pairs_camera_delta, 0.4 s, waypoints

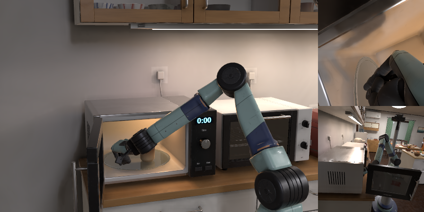R -155 231 1518, -3 73 69, -76 -46 46, 0, tips 21 44 81, 17 47 124, 6 43 74, -10 40 66, -23 38 60. Camera 1428, 0 -98 -18

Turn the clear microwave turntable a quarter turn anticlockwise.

position x=+9 y=+12 z=-1 rotation rx=+0.1 ry=+1.0 rz=+0.2 thumb thumb_x=+0 thumb_y=+0 thumb_z=+0 index index_x=-1 index_y=+1 index_z=+0 middle middle_x=+0 middle_y=+0 middle_z=+0 ring ring_x=+0 ring_y=+0 ring_z=+1 little little_x=+0 little_y=+0 little_z=+1
